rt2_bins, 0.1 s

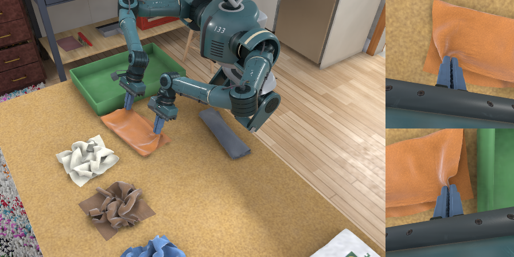R 510 -10 43, 36 7 -93, 22 -98 1, 3. L 469 179 43, 36 8 -93, 22 -97 0, 2. Base. Camera 868 1104 999, -37 -62 -69, -86 51 1

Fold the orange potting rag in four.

0 126 128 124 128 128 128 246 126 127 124 128 128 128 248 128 128 128
